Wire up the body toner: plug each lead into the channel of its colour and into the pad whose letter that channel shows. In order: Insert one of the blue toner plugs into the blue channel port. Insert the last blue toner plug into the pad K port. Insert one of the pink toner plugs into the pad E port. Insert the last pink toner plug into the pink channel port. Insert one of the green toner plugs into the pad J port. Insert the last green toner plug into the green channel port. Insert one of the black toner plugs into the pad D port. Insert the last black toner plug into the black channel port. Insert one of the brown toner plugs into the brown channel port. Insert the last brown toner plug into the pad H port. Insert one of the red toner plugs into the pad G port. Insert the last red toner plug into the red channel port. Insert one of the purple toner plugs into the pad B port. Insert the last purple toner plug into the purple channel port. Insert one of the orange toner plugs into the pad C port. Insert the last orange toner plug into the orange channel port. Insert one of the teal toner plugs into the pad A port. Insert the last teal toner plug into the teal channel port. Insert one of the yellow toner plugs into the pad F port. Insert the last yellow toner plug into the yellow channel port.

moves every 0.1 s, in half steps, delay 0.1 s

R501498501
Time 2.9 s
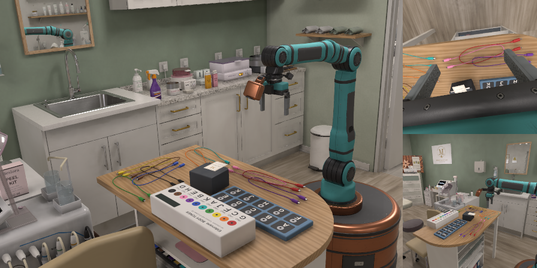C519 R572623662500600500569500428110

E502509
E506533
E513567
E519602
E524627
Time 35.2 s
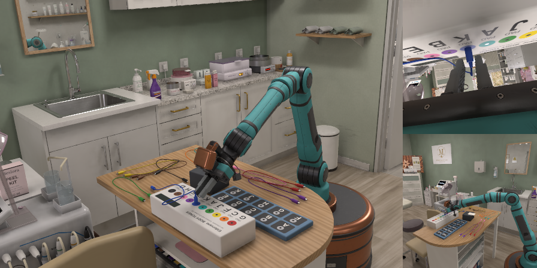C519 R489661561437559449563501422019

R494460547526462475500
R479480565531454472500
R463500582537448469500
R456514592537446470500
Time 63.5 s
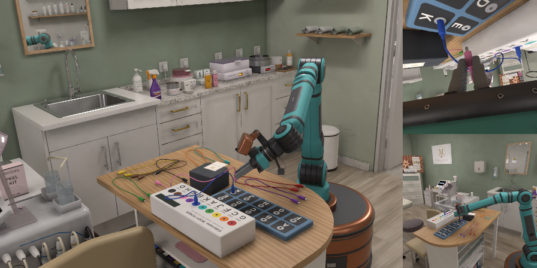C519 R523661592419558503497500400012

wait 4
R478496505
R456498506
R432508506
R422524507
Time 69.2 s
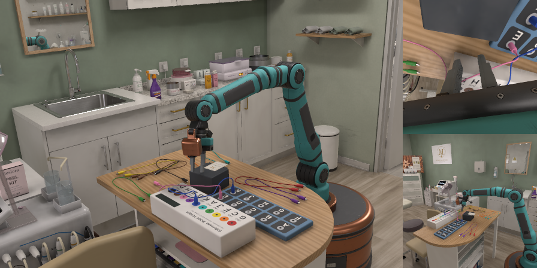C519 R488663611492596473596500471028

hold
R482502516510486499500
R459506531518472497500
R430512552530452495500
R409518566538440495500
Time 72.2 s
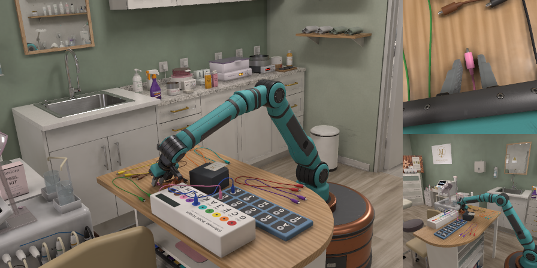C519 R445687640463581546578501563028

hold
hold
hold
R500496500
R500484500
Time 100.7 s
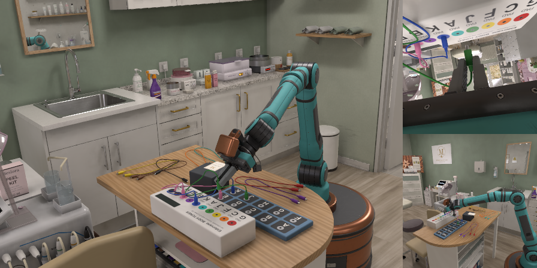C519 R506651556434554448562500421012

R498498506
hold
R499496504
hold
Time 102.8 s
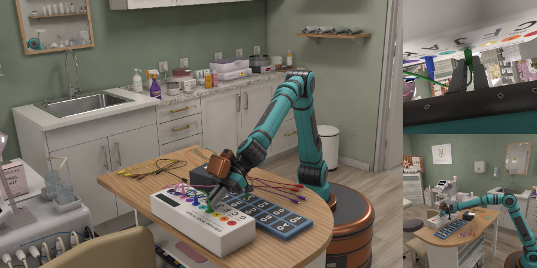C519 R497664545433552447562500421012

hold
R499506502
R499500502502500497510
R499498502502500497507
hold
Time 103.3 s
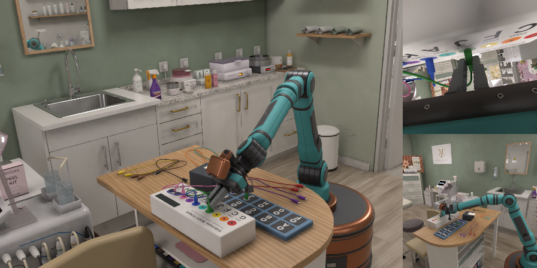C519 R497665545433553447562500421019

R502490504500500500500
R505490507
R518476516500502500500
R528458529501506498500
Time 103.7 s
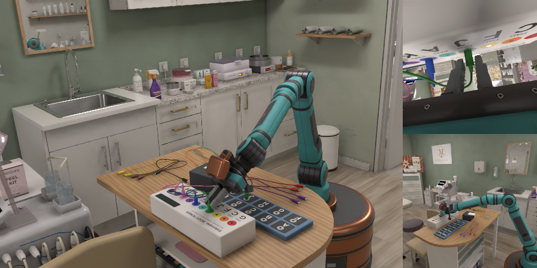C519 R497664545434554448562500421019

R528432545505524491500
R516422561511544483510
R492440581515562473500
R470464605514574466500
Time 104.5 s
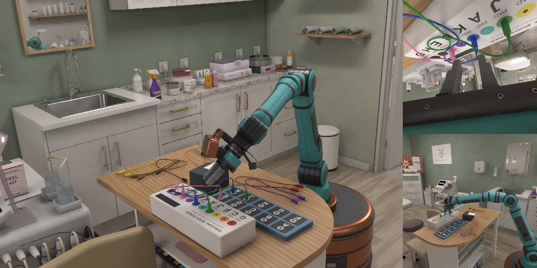C519 R494654570432573491512499401029

R447518643496584462500
R449518641492584462500
R449518638490584463500
R449518637486584464500
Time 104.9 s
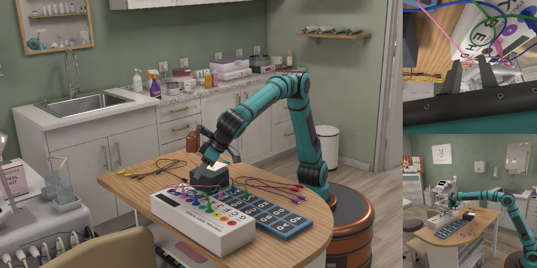C519 R487656588448584513473498404029

R447516636482584466500
R449518632477584469500
R448518631473584472500
R446516627470584475500
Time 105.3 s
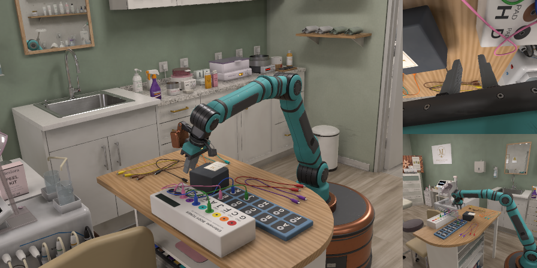C519 R478660611476594522430499429029

R447516624468584479500
R447514622467584481500
R445514620464582487500
R444512620463582491500
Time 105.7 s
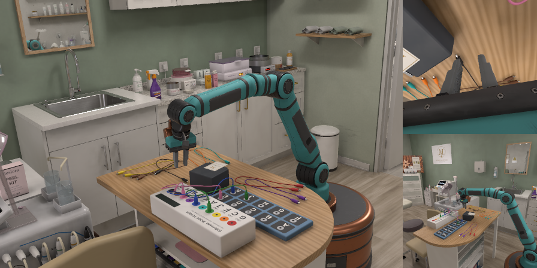C519 R471663628493599514408499462029

R441512618464582496500
R439512617464582500500
R437512619464582504500
R436510618462582508500
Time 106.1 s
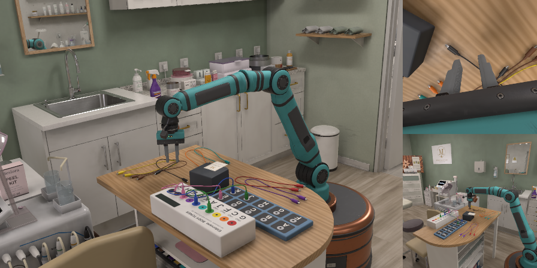C519 R461665646499600495400500505029

R438508614465578512500
R441508606469572515500
R452506589476560514500
R462504570484546513500
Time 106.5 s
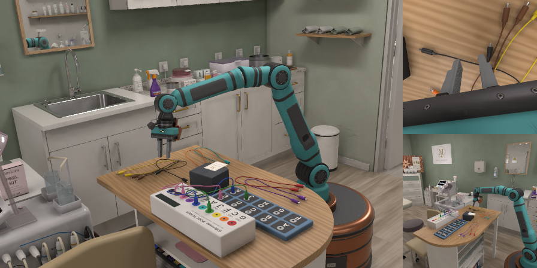C519 R451667664489597478411500547029

R477500543491528508500
R489500523496514505500
hold
hold
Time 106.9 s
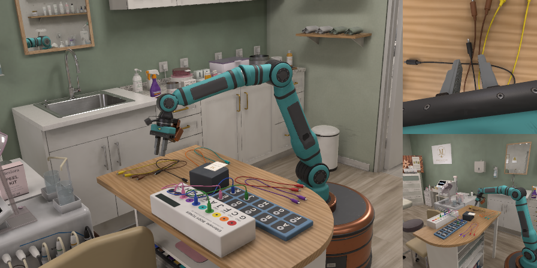C519 R446668673479594474423500564029

hold
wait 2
R503496497
R505496496
hold
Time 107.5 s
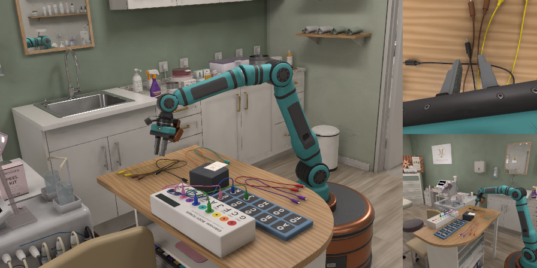C519 R446668673478594474423500564029

hold
R504496499
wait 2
R498518491488504510500
R492540484475506520500
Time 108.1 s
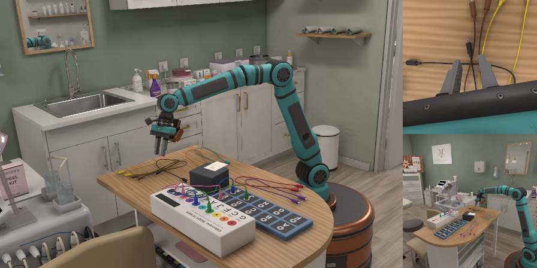C519 R446668673478594474423500564029

R489568478466508528500
R489582478465506530500
R493582485473506524500
R496572493
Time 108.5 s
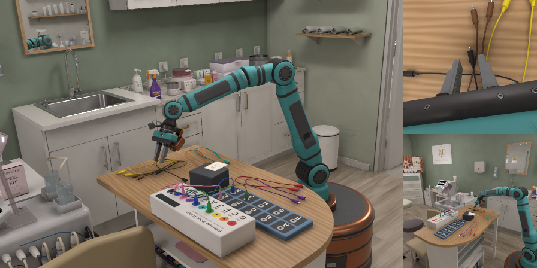C519 R445676670467586462425500566029

R499548499492502509500
R501528499
hold
R503504500500500500500
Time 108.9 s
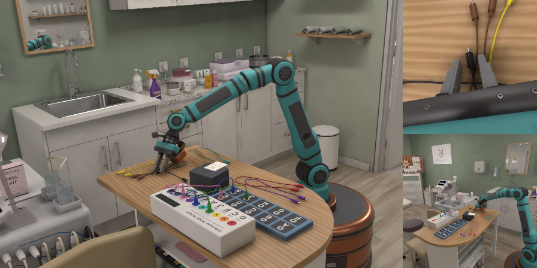C519 R444686669460581456426500567029

hold
R503502500501500499471
hold
hold
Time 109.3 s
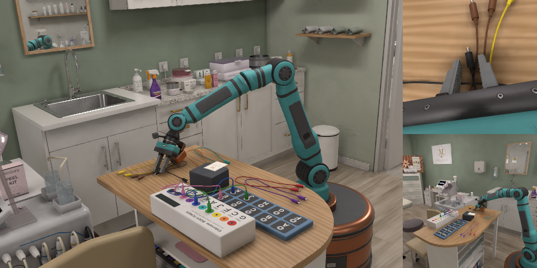C519 R444686669460581456426500567026

R501500499499500499500
R503498500
R503486500
R504468499
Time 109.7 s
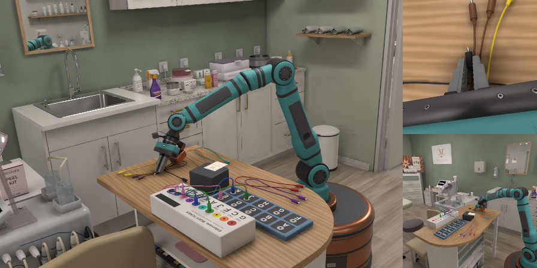C519 R444686669460581456426500567012

R504440499
R503420500
R503430500
hold
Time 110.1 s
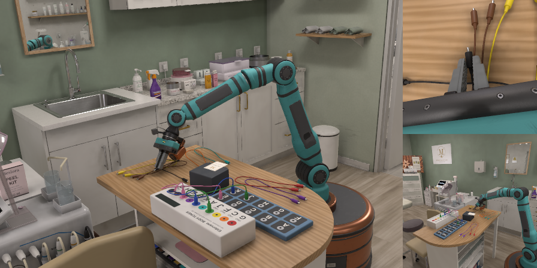C519 R444680669461581456426501567012

hold
hold
hold
hold
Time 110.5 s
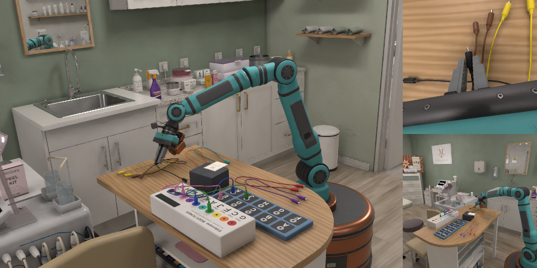C519 R444675669461581456426501567012

hold
R512520489501500501500
R521544478
R524562476
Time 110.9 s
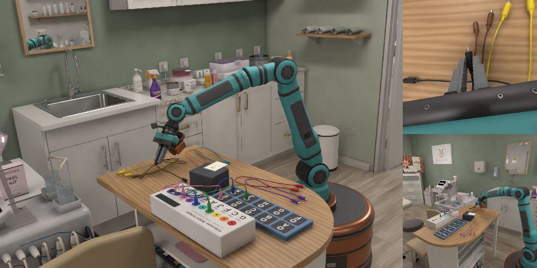C519 R444675669461581456426500567012

R521564481501500501512
R513546491500500500500
R507524496
hold
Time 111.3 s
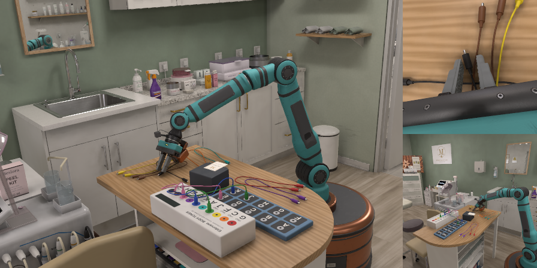C519 R447686665460581457426500567024

hold
R503492500
R504486499
R512486492
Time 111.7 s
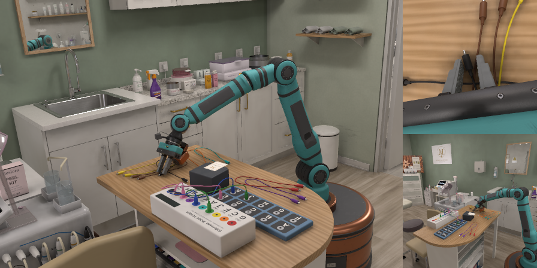C519 R447686665460581457426500567024

R521490484
R528494474
R530492473
R521472484501500499500
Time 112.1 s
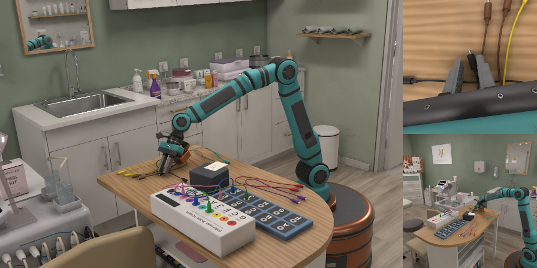C519 R449685663460581457426500567024

R513446496506500495500
R508424509518500484500
R512412516531500472500
R513420518536500468500
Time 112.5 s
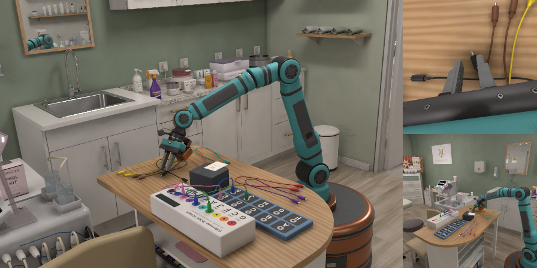C519 R452678662464584460426500567024

R513434518534500472500
R509458513524500481500
R507476507
hold
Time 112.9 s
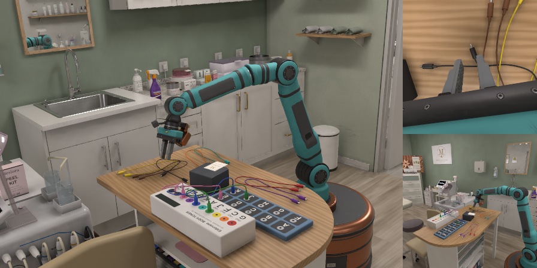C519 R453668664477594475426499567024

hold
hold
hold
R496518496487494509495
R492542494474486518500
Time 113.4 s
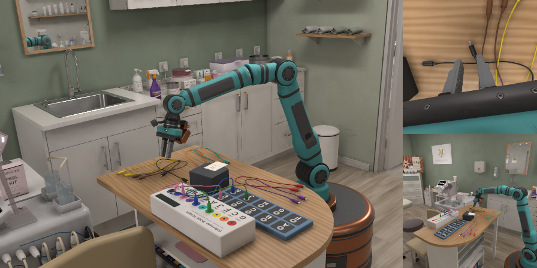C519 R454668665478595476426499567024

R486570494463480528500
R486584496461478528500
R489584499470484524500
R494574499481490514500
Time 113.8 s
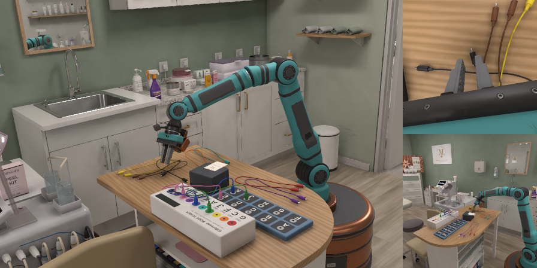C519 R452676663471587460420501560019

R498550501
R503528500495498503481
R503512501
hold
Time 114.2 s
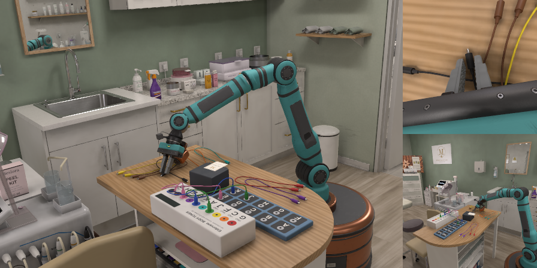C519 R451686663467581451418501557012

hold
R503502501502500499500
R503490501
R503470501
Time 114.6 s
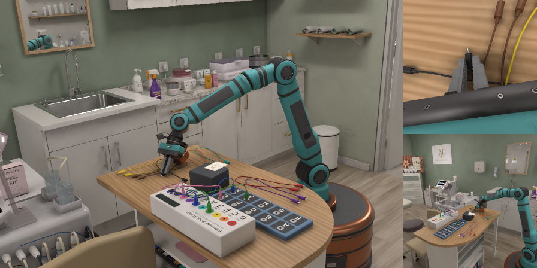C519 R451686663467580451418501557011

R503442501
R504420499
R503432501
R502456499
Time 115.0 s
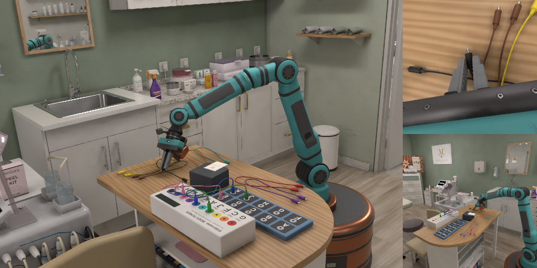C519 R451678664467581451418501557011

hold
hold
hold
hold
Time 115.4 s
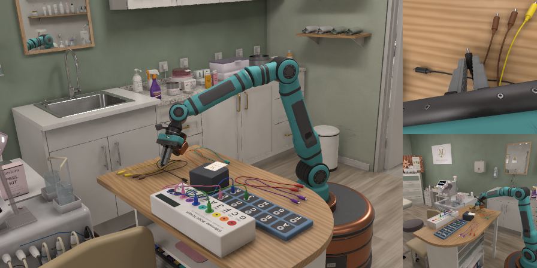C519 R451675663467581451418501557011

R503468501
R506436501502498499500
R512394504506488498500
R521370505511474495500
R531356511521456491500
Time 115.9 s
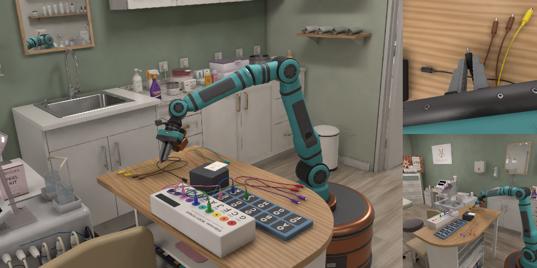C519 R451666664469582452416500554011

R540354515528440488500
R546358523535428488500
R551364526537420490500
R552368529540418493500
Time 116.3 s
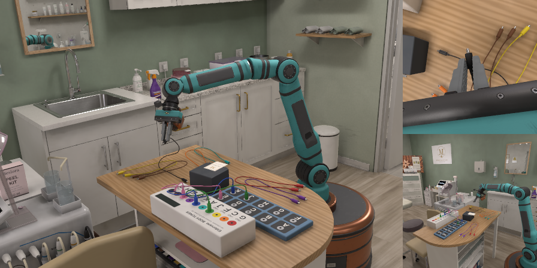C519 R456646666485589456405500531011

R551370530542416497500
R549370529542416502500
R548370531542416507500
R545372530541416513500
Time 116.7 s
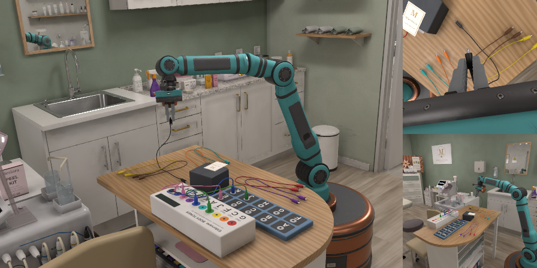C519 R463626670503597474401499488011

R542370529539414518500
R540370530537414522500
R537370528535416524500
R534374525530420527500
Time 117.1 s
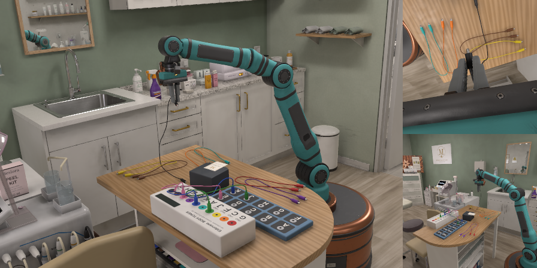C519 R470606675501600496417499445011

R532380521526426528500
R528394518521434527500
R523406517515442526500
R520420513512450523500
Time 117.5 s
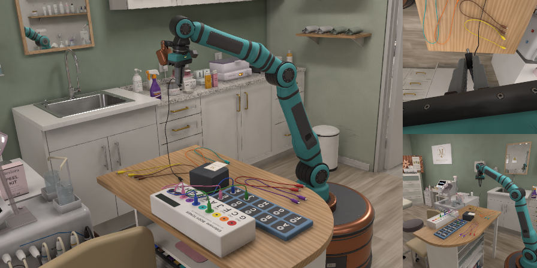C519 R474588678486599509446500416011

R516432509509458520500
R517440508506462519500
R515442507505466518500
R515444508504466518500
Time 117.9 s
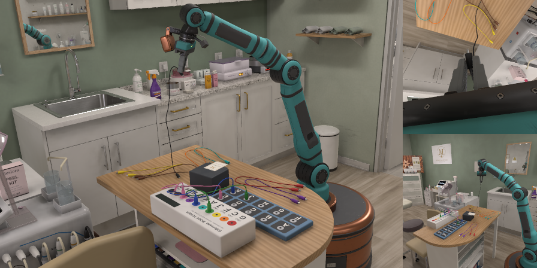C519 R477576680471595509471500404011

R514444506502468516500
R513446505502468516500
R515446503501468516500
R515446504500468518500
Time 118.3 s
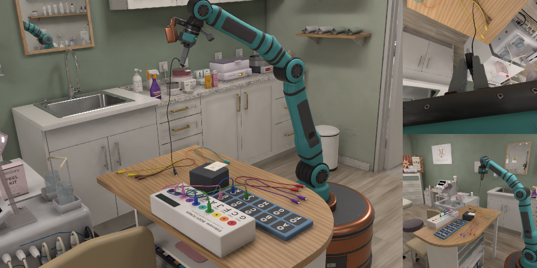C519 R478568681463593505487500401011

R516442505500466518500
R520430505499458522500
R520422506498452524500
R520422505497454524500
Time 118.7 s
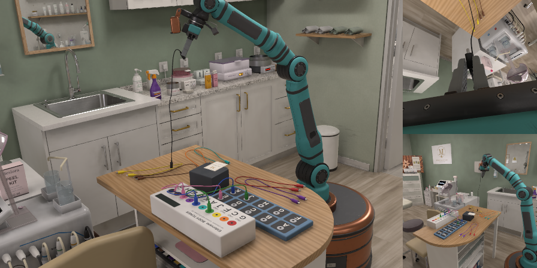C519 R481558682453588496509500400011

R520430504495460522500
R516452501495472513500
hold
R506488500499494504500
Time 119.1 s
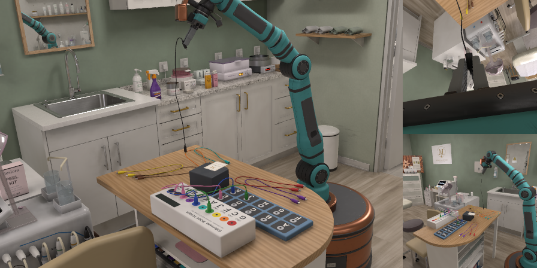C519 R483549682446583483529500404011

hold
hold
hold
R504498501
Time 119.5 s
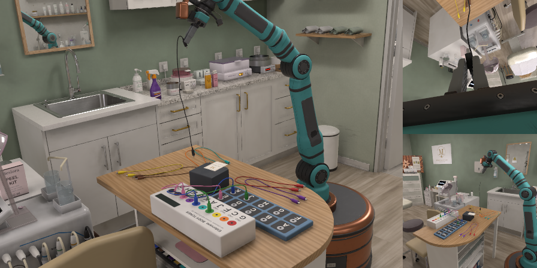C519 R483548682445582482530500405011

hold
hold
hold
hold
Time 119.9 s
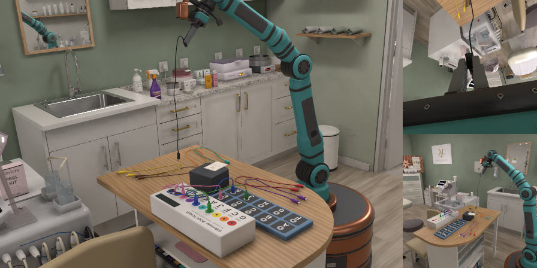C519 R483548682445582482530500405011

hold
hold
hold
hold
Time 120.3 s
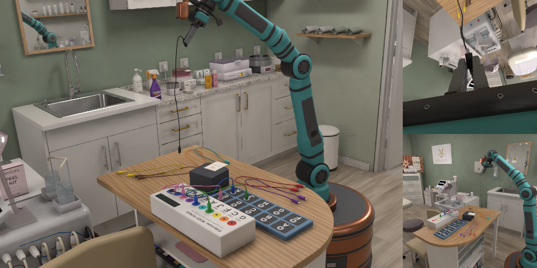C519 R483548682445582483530500405011

hold
hold
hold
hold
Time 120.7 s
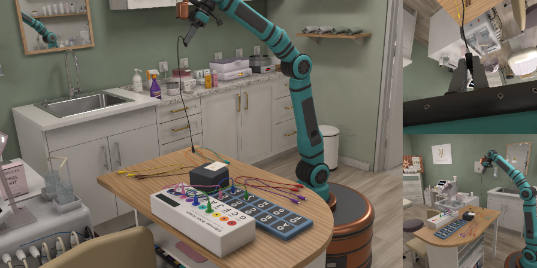C519 R483548682445582483530500405011

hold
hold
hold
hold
